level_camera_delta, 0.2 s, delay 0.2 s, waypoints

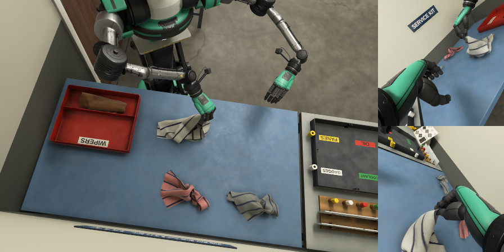R 166 1088 471, 17 97 -20, 64 -26 -72, 0, tips 13 43 125, 24 49 125, 4 49 127, -12 47 122, -28 49 109. L 465 1073 581, -25 90 -35, 55 43 71, 59, tips 15 -10 124, 21 -84 125, 4 -84 125, -13 -84 121, -27 -86 109. Base. Camera 2083, 6 93 36, 100 -7 0

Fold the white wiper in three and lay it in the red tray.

R535544513501484501500t504522491i496487494m501491496r500500500l501500500 L505501502501505500499t500500500i500501500m500501500r500501500l500500500 B500500500
